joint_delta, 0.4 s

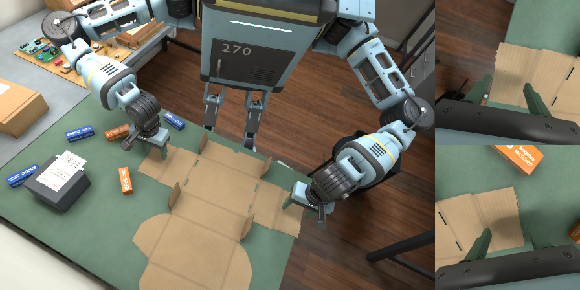R joints 85 62 -88 122 -110 76 -104, 382 -270 35, 1 6 -100, -26 -96 -6, 66. L joints 89 39 -84 91 76 -81 36, 514 209 35, -2 -6 -100, -26 -96 6, 66. Torso joints 453. Base. Camera 839 -95 777, -58 4 -82, -10 99 12

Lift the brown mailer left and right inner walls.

R477477491472474480503500 L478484494480482521499500 B500500500
